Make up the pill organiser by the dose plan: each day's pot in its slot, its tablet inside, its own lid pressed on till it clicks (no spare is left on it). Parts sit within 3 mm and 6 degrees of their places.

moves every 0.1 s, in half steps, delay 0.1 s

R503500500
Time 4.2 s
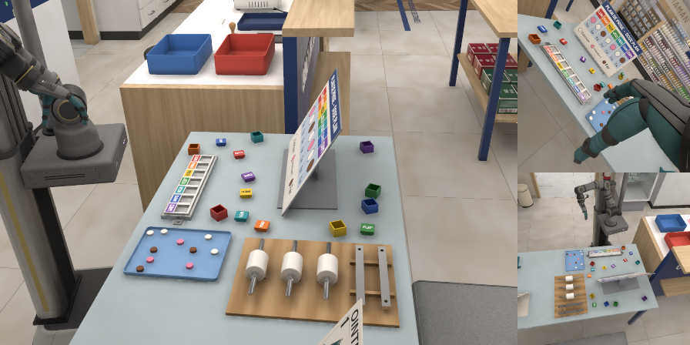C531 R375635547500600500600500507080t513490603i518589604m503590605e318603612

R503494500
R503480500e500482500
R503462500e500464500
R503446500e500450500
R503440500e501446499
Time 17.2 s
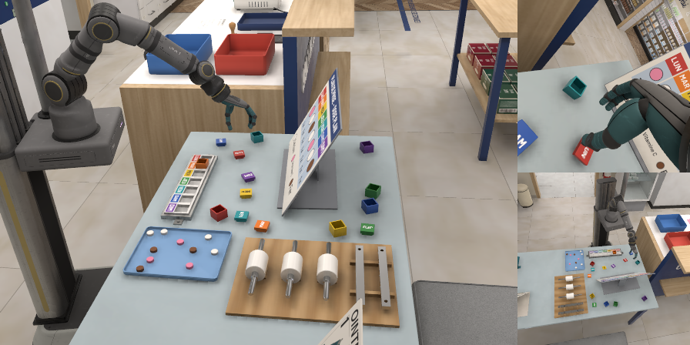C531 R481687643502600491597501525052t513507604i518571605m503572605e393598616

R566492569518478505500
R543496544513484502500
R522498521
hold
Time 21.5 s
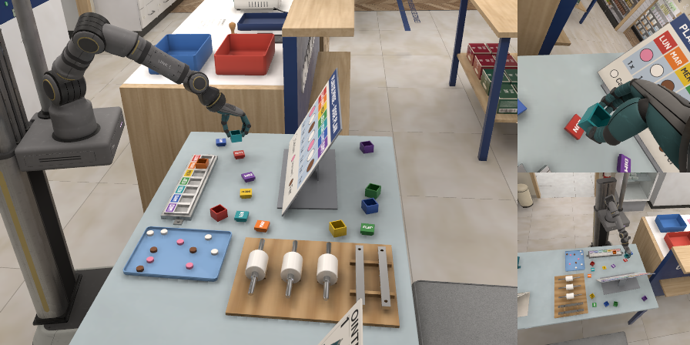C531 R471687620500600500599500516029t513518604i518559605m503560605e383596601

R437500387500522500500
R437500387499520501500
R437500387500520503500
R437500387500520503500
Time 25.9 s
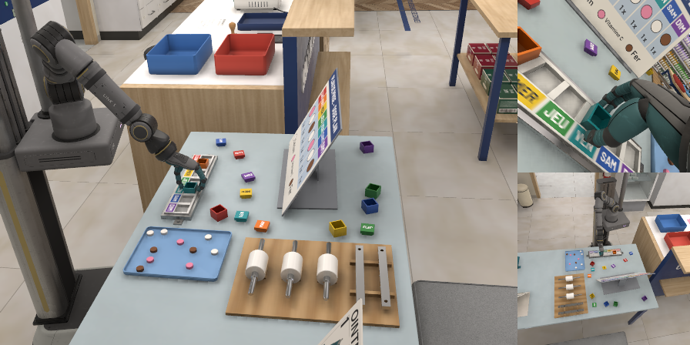C531 R443701571500600500599500484040t512512604i518565605m503566605e365597586

R500448500t500501500i499500500m500499500
R501412501t500501500i499500500m500499500e439482502
R501390501e429480506
R504380504e433480513
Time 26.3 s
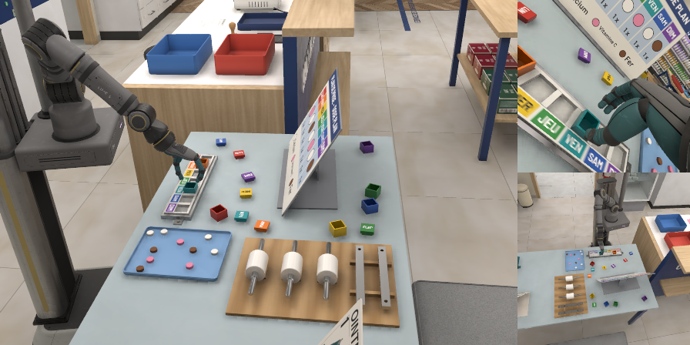C531 R443688572500600500599500484037t513515604i517564605m503564605e356594587

R507376507e445478520
R511376515i501500500e458478525
R513376520e468476527
R516378529e478478529
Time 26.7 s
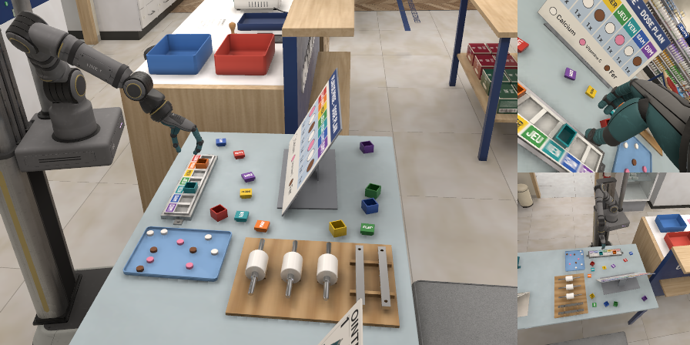C531 R445666574500600500599500484037t513515604i518564605m503564605e348590591

R518382535
R524386543
R530390551
R536398562500496500500
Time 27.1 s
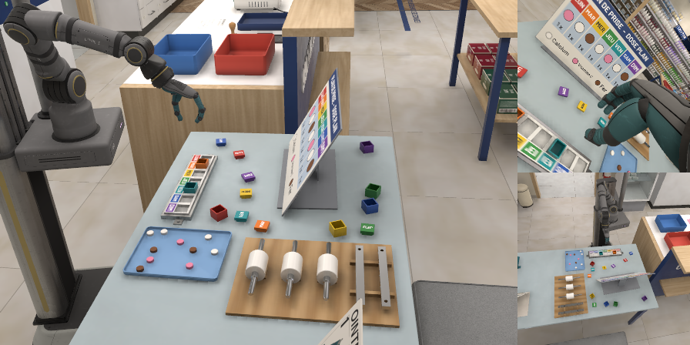C531 R448645581500600500599500484037t513515604i518564605m503564605e346586597

R542408573500492500500
R546422583500490500500
R551432591501490499500
R555448599501490499500
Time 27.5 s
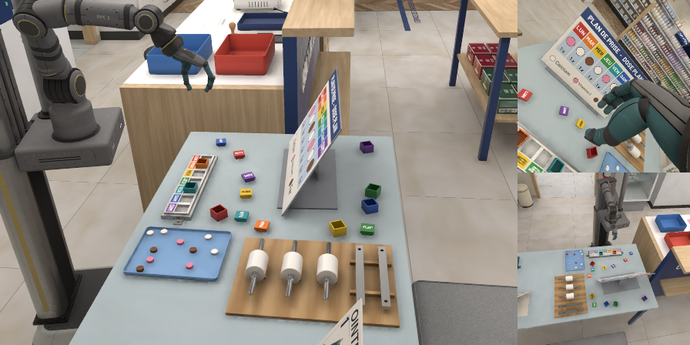C531 R455632593500600500599500488037t513515604i518564605m503564605e350584601

R557460603500490500500
R554474600500490500500
R550484590500492500500
R536492562
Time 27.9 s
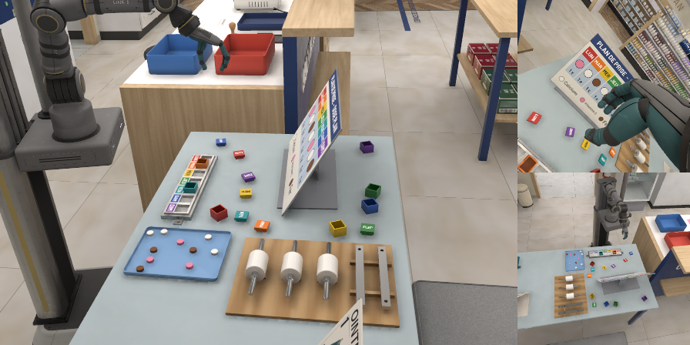C531 R466625612500600500600500495037t513515604i518564605m503564605e362583606

R520498533
hold
hold
hold
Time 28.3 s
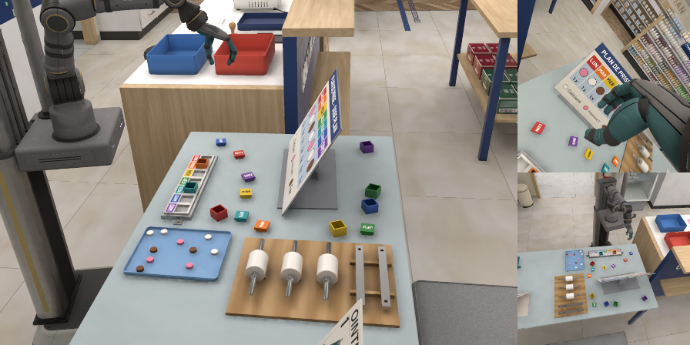C531 R468625616500600500600500496037t513515604i518564605m503564605e364584607

B501499499
B507493493
B516482483
B526471473
B533463465
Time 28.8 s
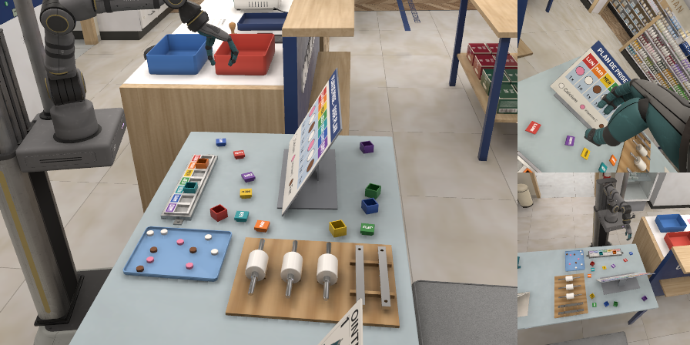C531 R470624611500600500600500493037t513515604i518564605m503564605e367584603

B538458460
B539456459
B537458461
B532463465
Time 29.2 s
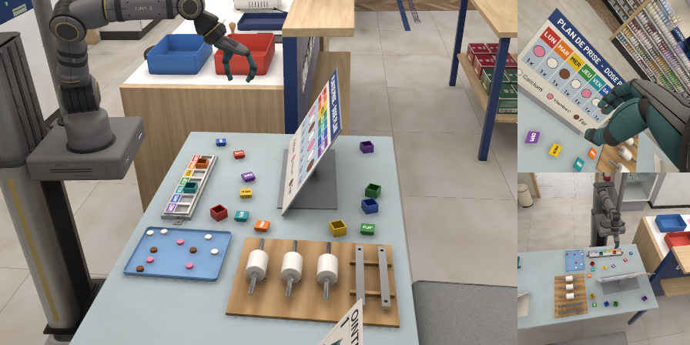C531 R486625574500600500598500481037t513515604i518564605m503564605e383584578

B526472473
B517482483
B509493492
B512499498
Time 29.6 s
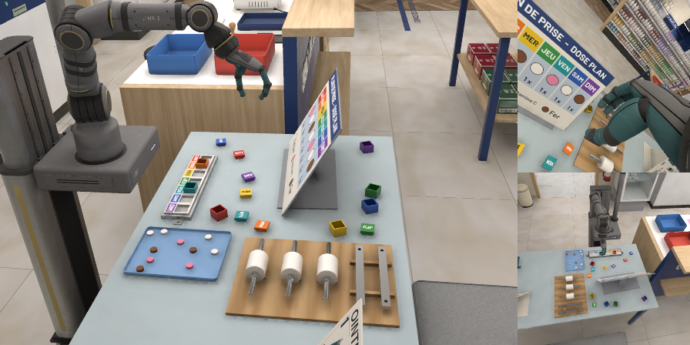C531 R493625553500600500597501474037t513515604i518564605m503564605e389584567

B525501500
R507502499 B539500500
B547500500
B546500500
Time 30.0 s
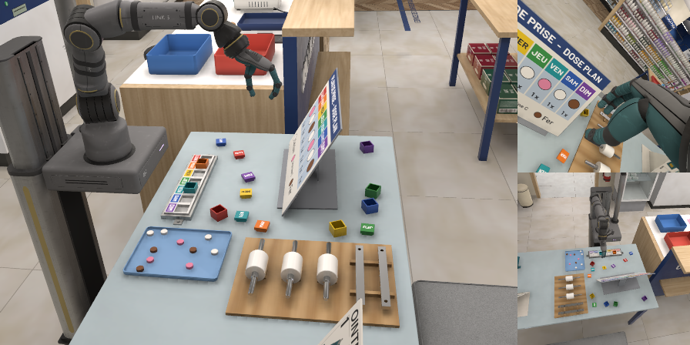C531 R504625551500600500597500474037t513515604i518564605m503564605e403584565

B536500500
B520500500
hold
hold
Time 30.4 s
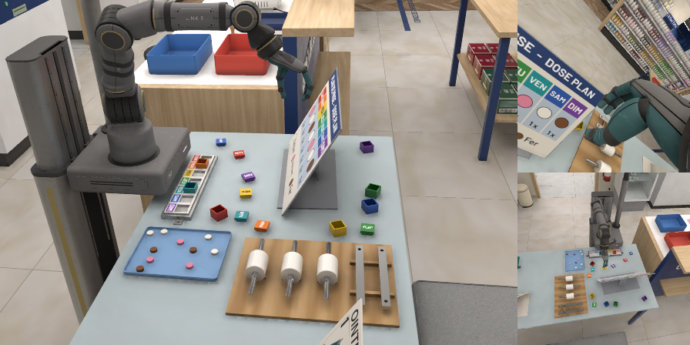C531 R518625549499600500597501474037t513515604i518564605m503564605e413584563

hold
hold
hold
hold
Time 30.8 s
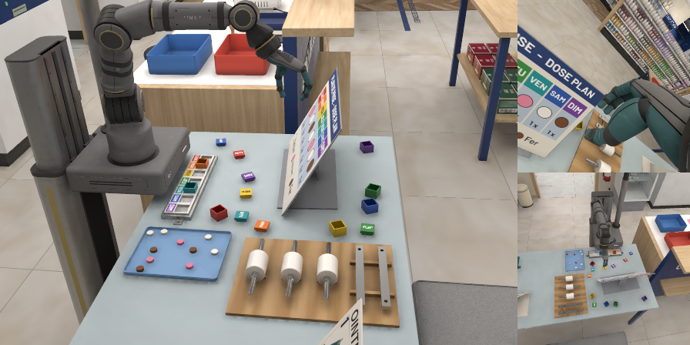C531 R516624549500600500597500474037t513515604i518564605m503564605e413584563

R503500503500496500500
R520500525500480500500
R542498551500460500500
R565500576500444500500
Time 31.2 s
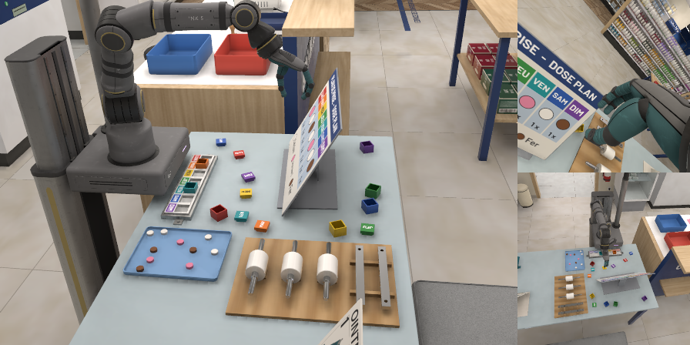C531 R519624553500600500599500484037t513515604i518564605m503564605e416585561

R580502590500440500500
R585508596
R588510599500490500500
R588510599501518499500
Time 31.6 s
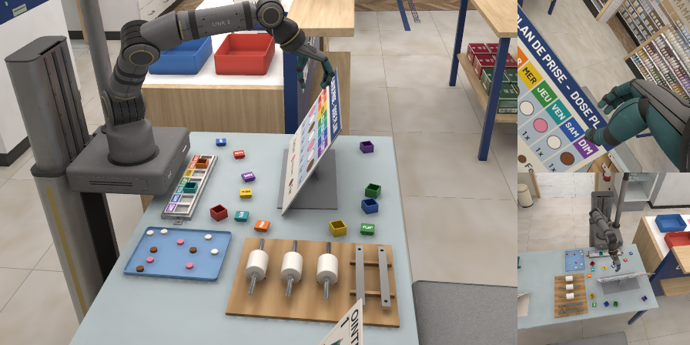C531 R534625569499600500600501510037t513515604i518564605m503564605e432593559

R587510597500532497500
R581510588500534497500
R569508575499530499500
R546504547499520499500
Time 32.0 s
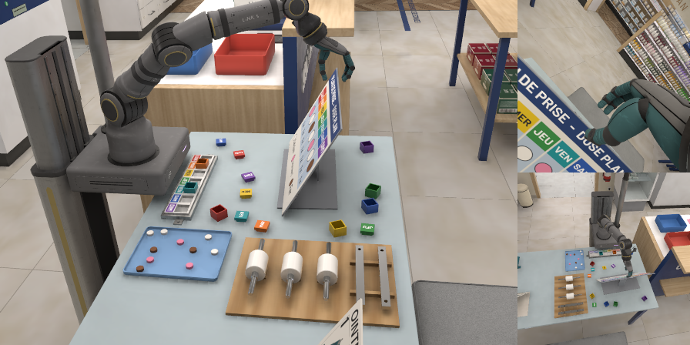C531 R548627585499600500600501492037t513515604i518564605m503564605e447599572

hold
R506498503
hold
hold
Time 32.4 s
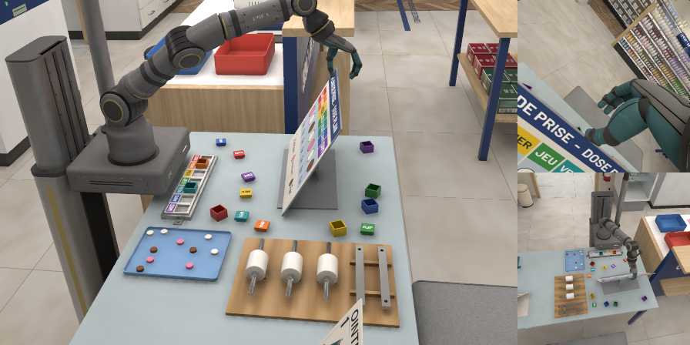C531 R551628588499600500599500487037t513515604i518564605m503564605e450601576

hold
hold
R500498497
hold
R500498497
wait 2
R499522499501502507500
R499544499502502514500
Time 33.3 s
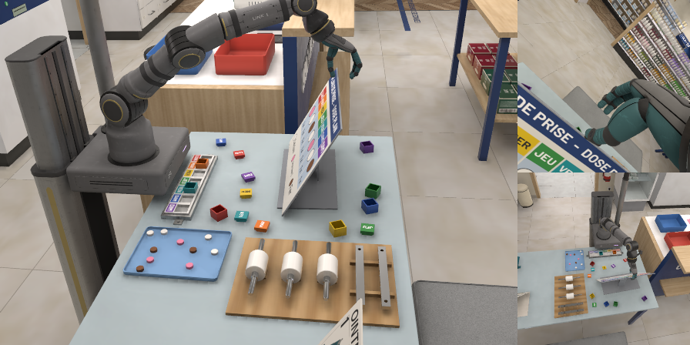C531 R551628588499600500599501487037t513515604i518564605m503564605e451602576

R499562499502502520500
R496566498502500520500t500503500i500497500m500497500
R487564501502500514500i500498500m500499500e505512482
R479560501t501514497i499491498m500496499
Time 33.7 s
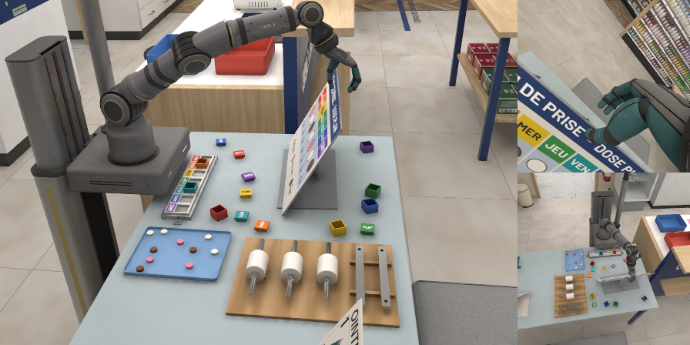C531 R550640588487599501598513487033t513516604i518562605m503562605e454606576

R476550500t500501500i500499500m500499500
R479538501t501512497i499492498m500495499
R487524501t499496501i500501501m500499501
Rt500506499i500496500m500498500
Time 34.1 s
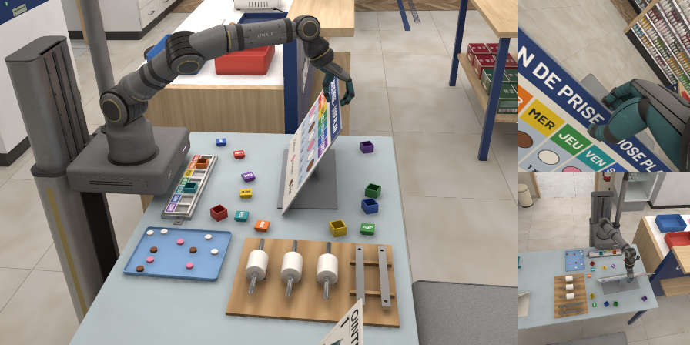C531 R547647588487599502598513487020t513525603i517556604m503559605e450603571

Rt499494502i500503502m500501501
Rt500499501i500499501m500498500
Rt500501501i500496500m500495500
Rt500504500i500494500
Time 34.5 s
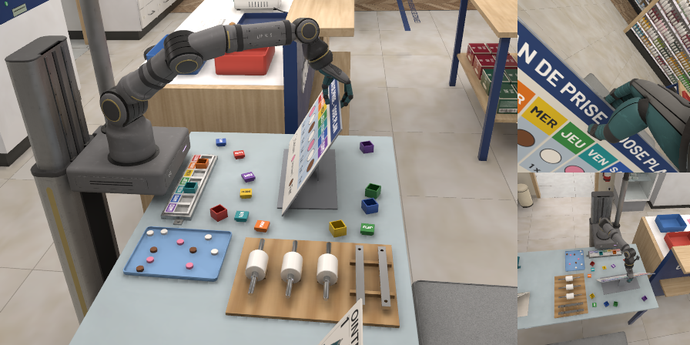C531 R546648588487599502598513487022t513523604i517557606m503558605e450603571

Rt500505500i500494500m500495500
Rt500504500i500495500m500495500
Rt500504500i500494500m500495500
Rt500504500i500494500m500495500
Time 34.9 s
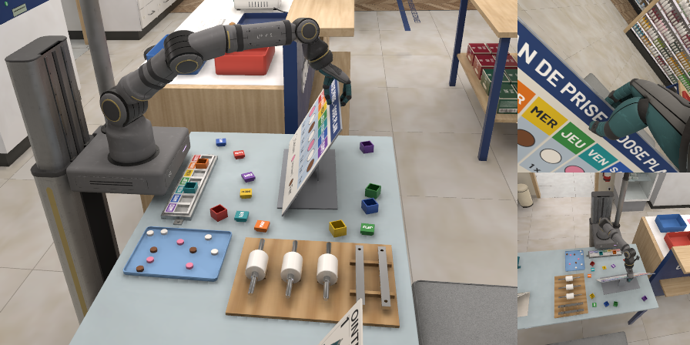C531 R546648588487599502598513487010t513528604i517550606m503551605e450603571

Rt500504500i500494500m500495500
Rt500504500i500494499m500495500
Rt500504500i500497500m500495500
Rt500499500i500498499m500495500
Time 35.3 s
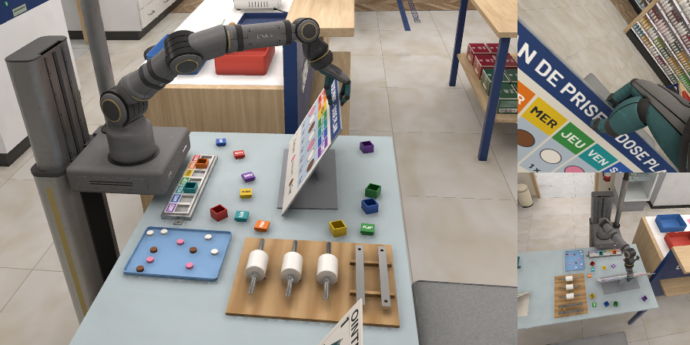C531 R547648588487599502598513487003t513530605i518546606m503546606e450603571

Rt501513495i499490496m501497498
Rt503526488i498479490m501495496
R499498499t505537480i498476487m501492494
Ri498480488
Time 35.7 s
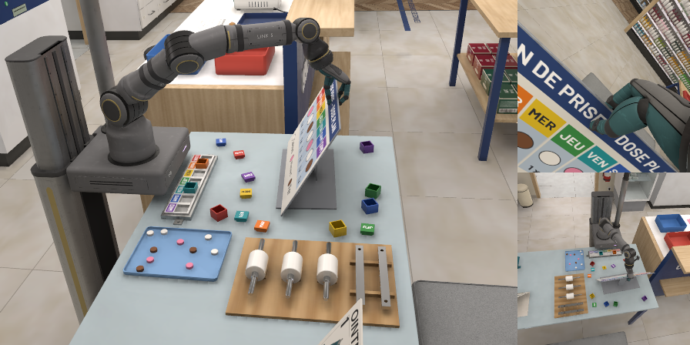C531 R546648588486599502598514486000t513529605i517541605m504543604e450603571

Ri498482490
hold
Rt505533482m500491495
hold
hold
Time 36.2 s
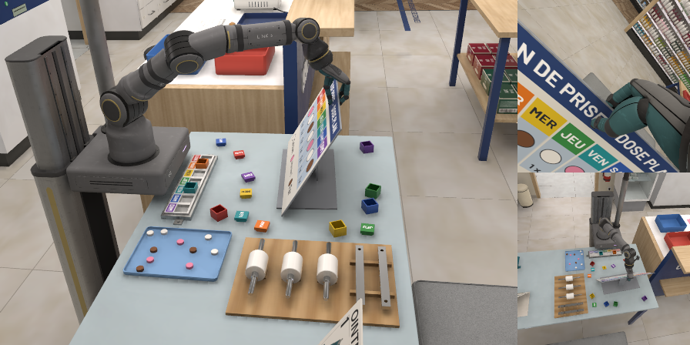C531 R546648588486599502598514486000t513531604i518542605m507543604e450603571

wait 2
R503496500
hold
Ri498481489m497490494
hold
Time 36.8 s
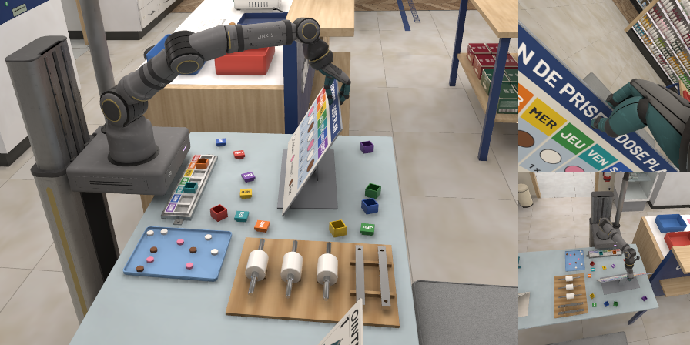C531 R546648588486599502598514487000t513531604i518542605m507543604e450603571

hold
R493492498
R486488499
R477482499
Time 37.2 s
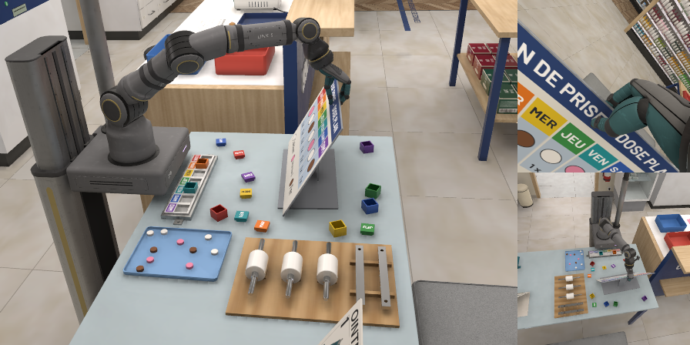C531 R546647588486599502598514487000t513532604i517542605m506544604e449602571

R469478502
R462476503501500499500t506532482
R455472504
R446470503
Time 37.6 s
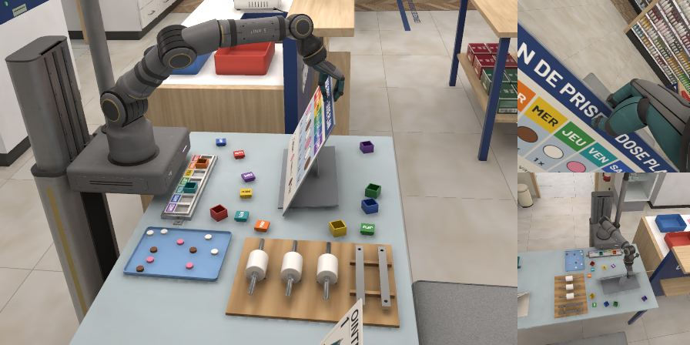C531 R541644589487599502598513487000t513532604i517543605m506544604e443596569

R443470503
R440472503
R440474503e445466499
R445478505
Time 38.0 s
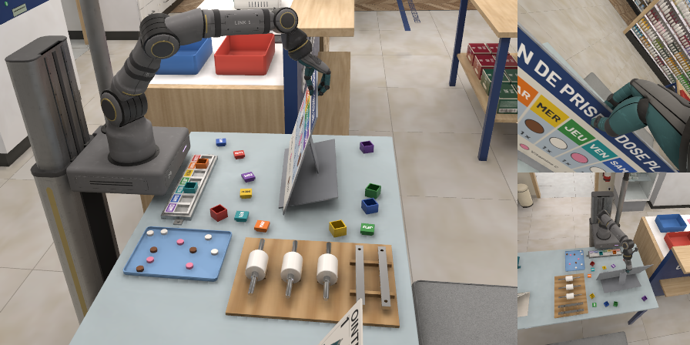C531 R531640590487599502598513487000t513532604i517542605m506543604e433589569

R449482504
R462482503
R472478502
R484464501
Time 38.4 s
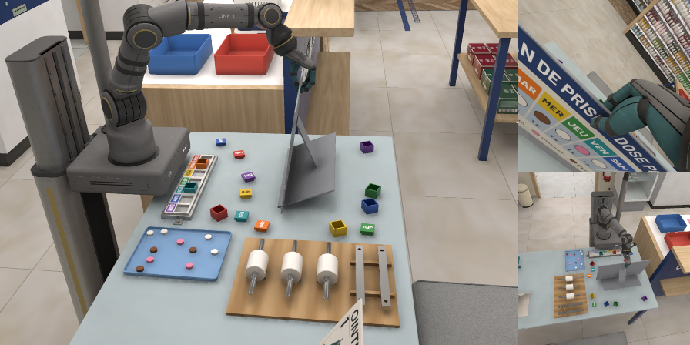C531 R522637591487599502598513487000t514532604i517542605m506543603e426585571

R493452498
R499438499
R500430497
R495424491
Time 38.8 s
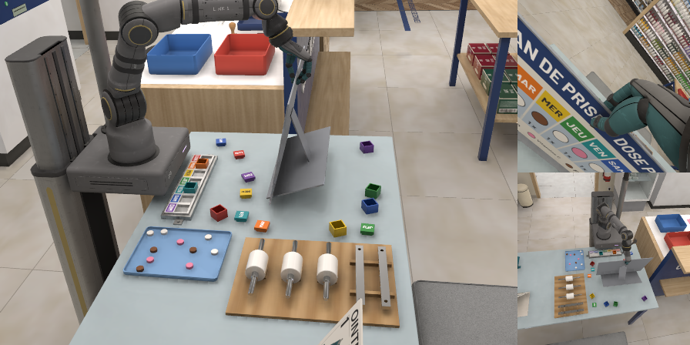C531 R521629591487599502598513487000t514532604i517542605m506543603e425584572

R489426483500502500500
R481444471500512500500
R476464459500524500500
R468482445500532500500e463484513
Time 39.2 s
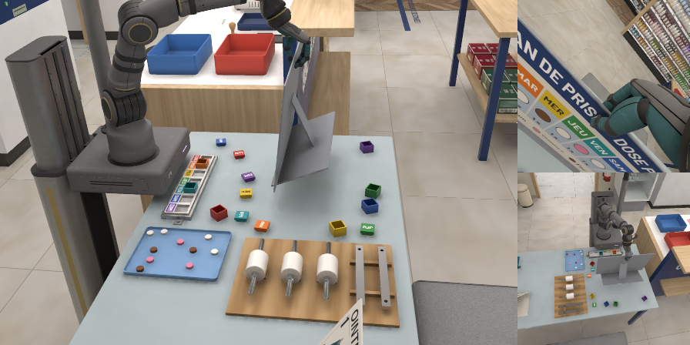C531 R519618588487599503598513483000t514532604i517542605m506543603e422583574

R459490432500538500500t505533481i498482491e454482518
R454492423499540501500e451480529
R451492420499540501500e453482543
R451492423499540501500
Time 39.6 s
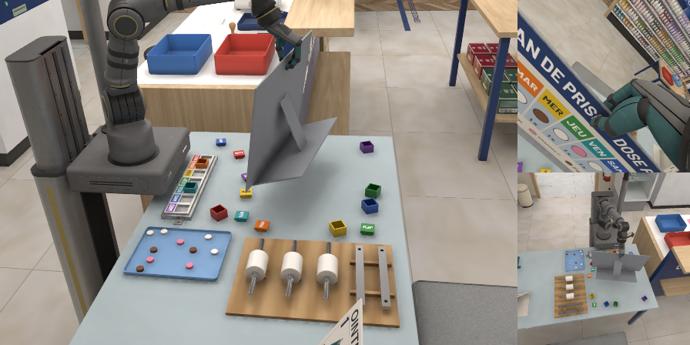C531 R512617576489599506591513461000t514532604i518543605m506543603e414579579

R450494421501540501500
R451494423501540501500
R452494422500540500500
R452492422499540501500
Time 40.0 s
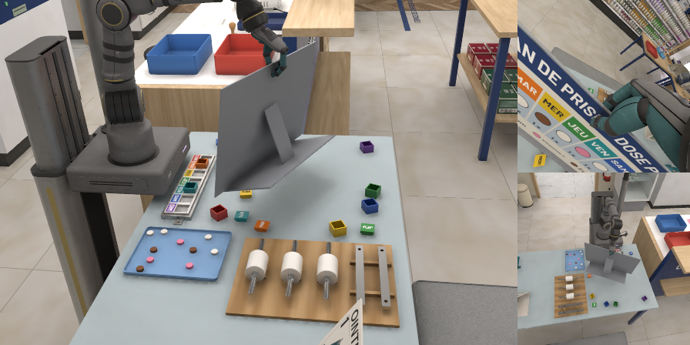C531 R503616563490599509579513440000t514532604i518542605m506543603e409578590

R451492420499540501500
R451492420500540500500
R451494420500540500500
R450494421500540500500
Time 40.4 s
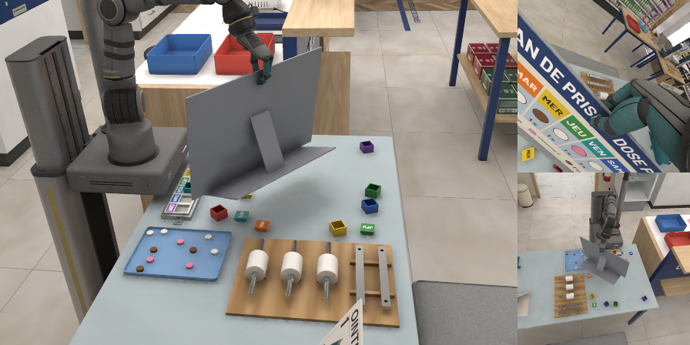C531 R495615549493599511562513423000t514532604i518542605m506543603e409578594

R451494423500540503500
R451492423500540503500
R452492422500540500500
R451492420500542500500
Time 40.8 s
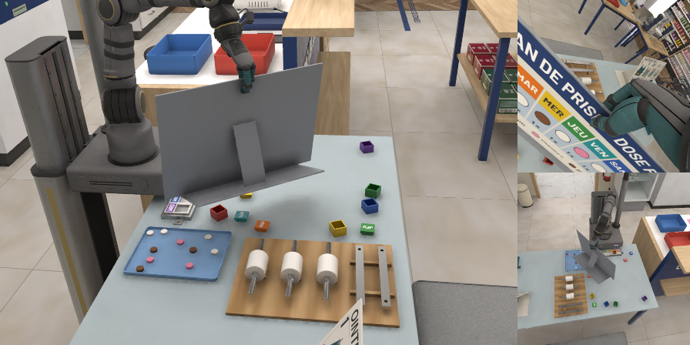C531 R486615535495599512541513410000t514532604i518542605m506543603e409578591

R452492422500542500500
R452494422499540501500
R452494422499540501500
R451494423500540500500
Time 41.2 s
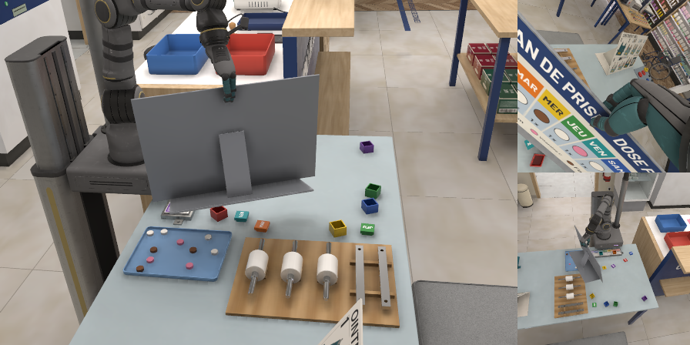C531 R477614521498599513517513402000t514532604i518542605m506543603e408578585

R454494426500538500500
R458494430500536500500e494508446
R462494438499532501500e492508447
R467494446500528500500
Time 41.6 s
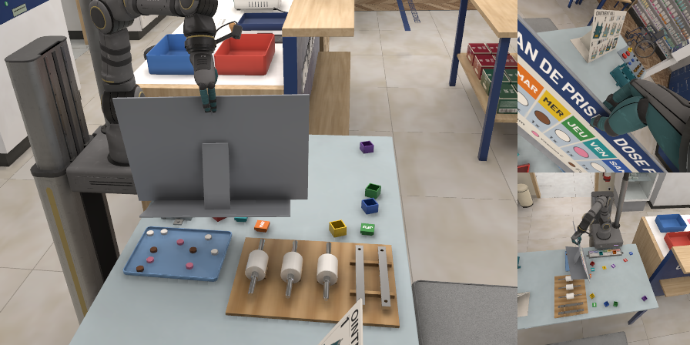C531 R469614509501599513494513401000t514532604i518543605m506543603e407579576

R473494459500522500500
R485496475500514500500
R493496490
hold
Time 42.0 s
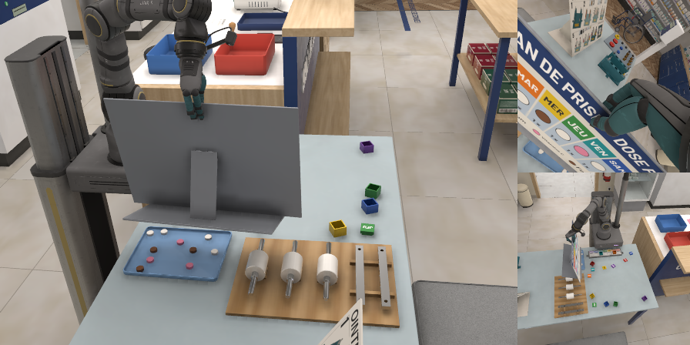C531 R465614502503599513482513403000t514532604i518543605m506543603e407580571

hold
hold
hold
hold
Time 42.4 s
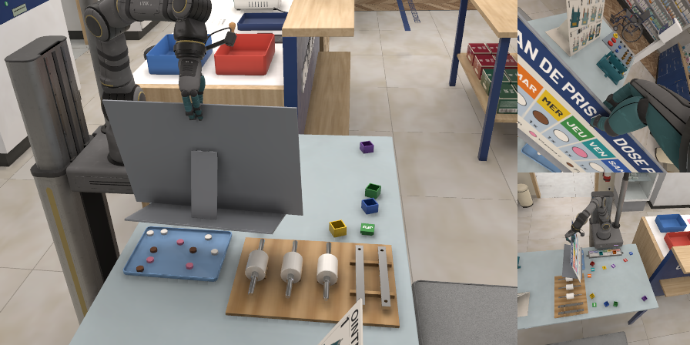C531 R465613502503599513482513403000t514532604i518542605m506543603e407580571

R501498501
hold
hold
hold
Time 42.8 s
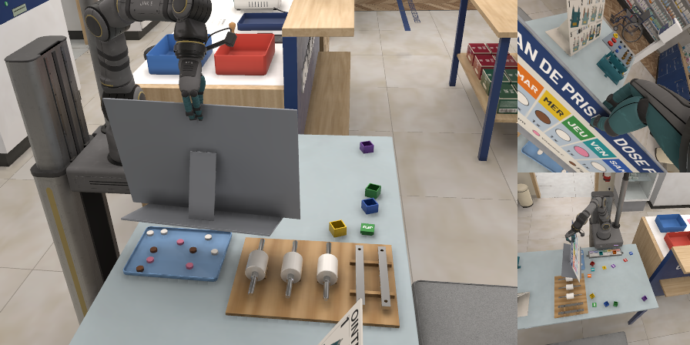C531 R465614502503599513482513403000t514532604i518542605m506543603e407580572

hold
B499494500
B497483500
R497498494 B495470500
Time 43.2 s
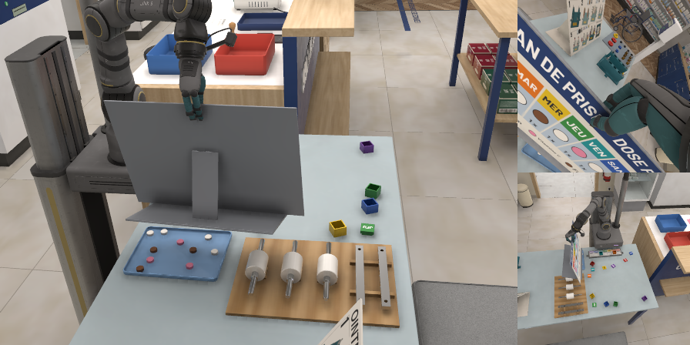C531 R465614501503599512482513403000t514532604i518542605m506543603e406580569

B494459501
B492450501
B491443501
B490438501
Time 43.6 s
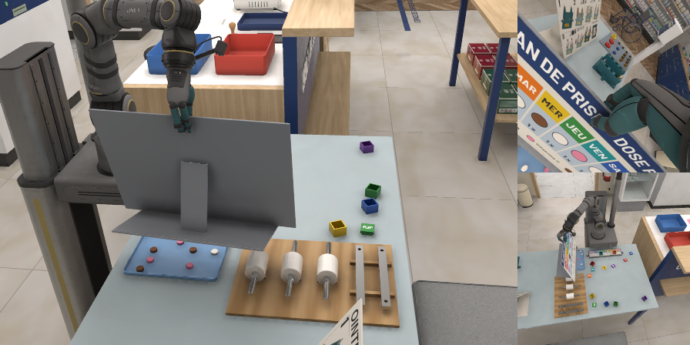C531 R459614483503599513482513403000t514532604i518543605m506543603e400580549

B489436501
B489436500
B490438500
B491443501
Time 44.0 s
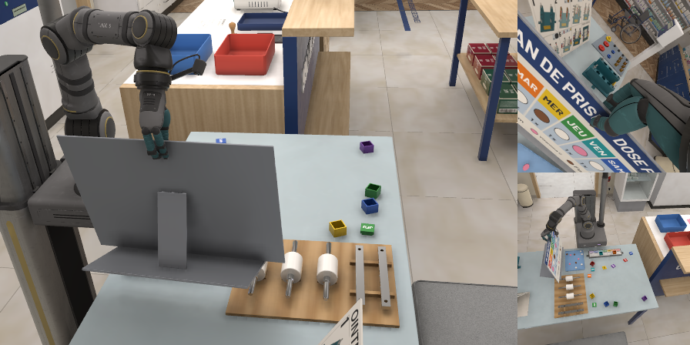C531 R450614456503599513482513403000t514532604i518543605m506543603e391580523

B492451501
B494460501
B495471500
B497483500
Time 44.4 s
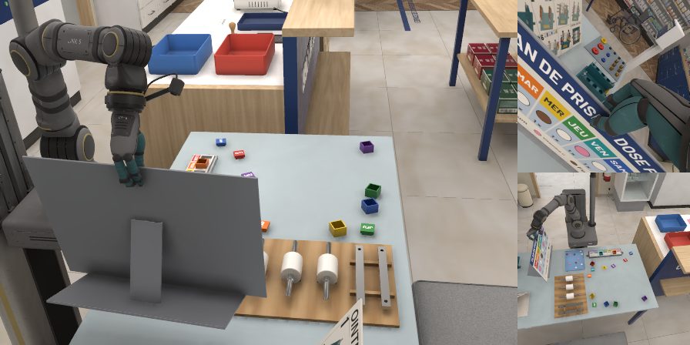C531 R444614437503599513482513402000t514532604i518543605m506543603e386580506

hold
hold
hold
hold
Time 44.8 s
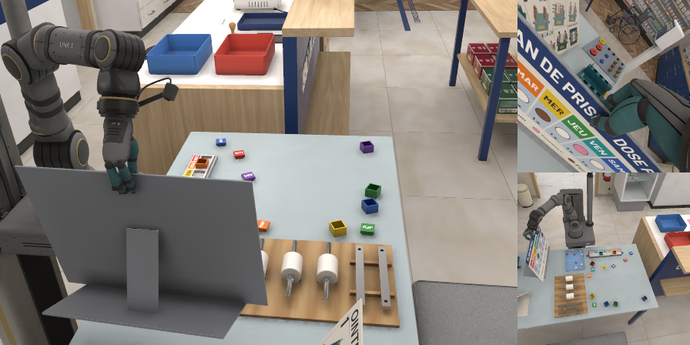C531 R444614435503599513482513402000t514532604i518543605m506543603e386580504

hold
hold
R500522500
R497548500501500501500
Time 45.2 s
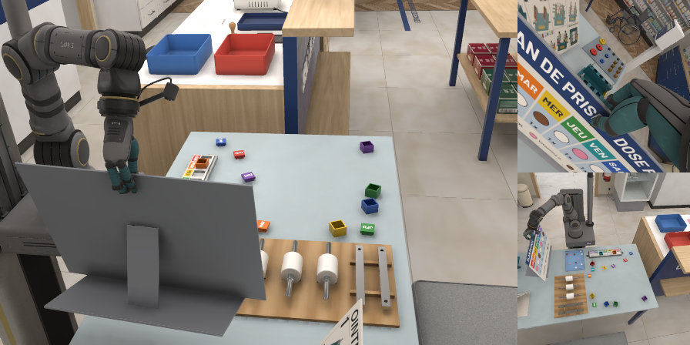C531 R444614435503599513482513402000t514532604i518543605m506543603e386580504

R494562500
R494554500
R497534500
hold
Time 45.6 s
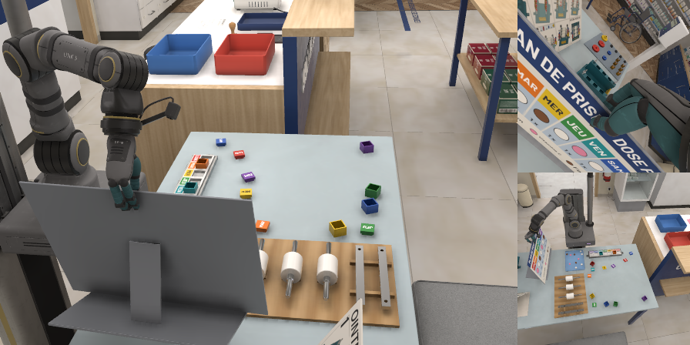C531 R443624435502599513482514403000t514532604i518543605m506543603e385579506

Rt505533480i497483491m498491495
hold
Rm499493497
R500500500m502500501
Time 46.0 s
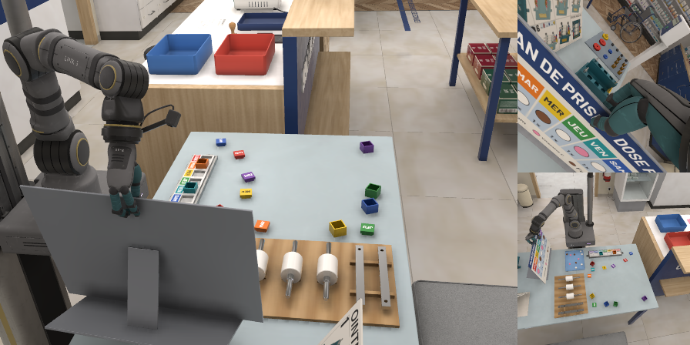C531 R443626435502599513482514403000t514532604i519543605m501542603e385579506

R500520500
R500544500501500499500t504532481m501498499
R501554499i496481490m501493496
R501552499t503530482m501491495
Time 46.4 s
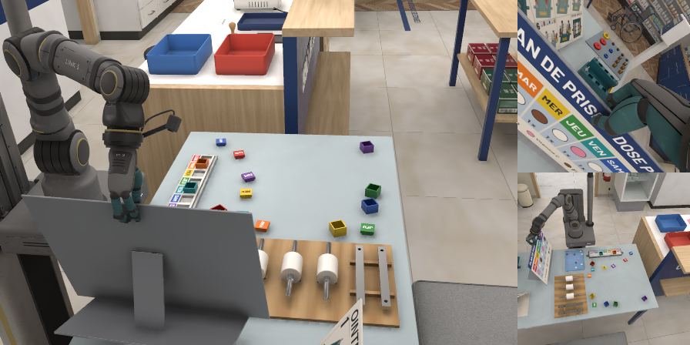C531 R443631435503599514482514403000t515534603i519544606m503546605e385579506

R500538494
R499526487
R497516473m500489494
R495510462
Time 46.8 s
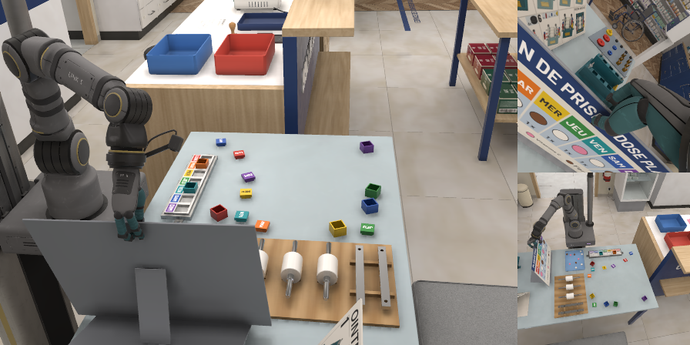C531 R443638433503599514482514403000t514534603i519544606m504545605e385580504

R492510450m501491495e494516452
R492512444m503495497
R493516442
R493518442m502492496
